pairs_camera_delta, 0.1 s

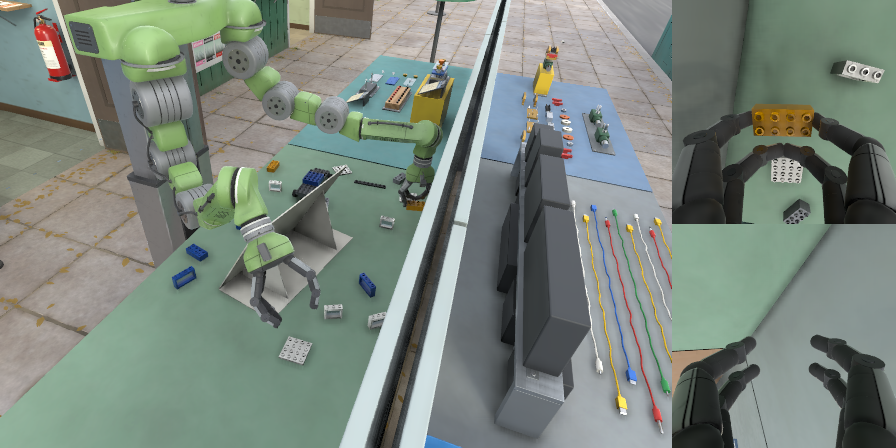R -77 160 774, 43 90 -4, 90 -42 5, 60, tips 18 -38 146, 18 38 147, -18 38 147, -18 -38 147. L 276 -78 1447, -4 80 60, -99 -8 5, 56, tips 18 34 146, 18 -38 146, -18 -5 139, -18 5 139. Base. Camera 880, 5 -79 -61

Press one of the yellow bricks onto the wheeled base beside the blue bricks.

R: position x=+0 y=+0 z=+0 rotation rx=+0.0 ry=+0.0 rz=-0.1 grip=-1 thumb thumb_x=+0 thumb_y=+0 thumb_z=+0 index index_x=+0 index_y=+0 index_z=+0 middle middle_x=+0 middle_y=+0 middle_z=+0 ring ring_x=+0 ring_y=+0 ring_z=+0 | L: position x=+1 y=-4 z=-2 rotation rx=+0.1 ry=-0.2 rz=+0.2 grip=-15 thumb thumb_x=+0 thumb_y=-40 thumb_z=-15 index index_x=+0 index_y=+54 index_z=-24 middle middle_x=+0 middle_y=+21 middle_z=-12 ring ring_x=+0 ring_y=-20 ring_z=-11 | base forward=+0 left=+0 turn_left=+0.0
